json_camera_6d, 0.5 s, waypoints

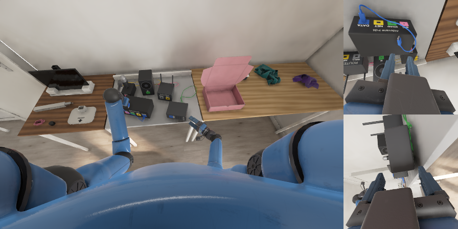R 149 49 889, -72 -55 43, 12 52 85, 80. L -321 -82 770, -16 3 99, -94 -30 -14, 28. Base. Camera 860, 0 -49 -87
{"right": {"position": [0.149, 0.049, 0.889], "rotation": [0.688, -0.658, 0.305, 0.117, 0.515, 0.849], "gripper": 0.080}, "left": {"position": [-0.321, -0.082, 0.770], "rotation": [-0.292, 0.953, -0.080, -0.943, -0.301, -0.140], "gripper": 0.028}, "base": [0.000, 0.000, 0.000]}

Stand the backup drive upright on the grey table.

{"right": {"position": [0.106, 0.017, 0.915], "rotation": [0.694, -0.653, 0.303, 0.117, 0.518, 0.847], "gripper": 0.080}, "left": {"position": [-0.321, -0.082, 0.770], "rotation": [-0.292, 0.953, -0.080, -0.943, -0.301, -0.140], "gripper": 0.028}, "base": [0.000, 0.000, 0.001]}
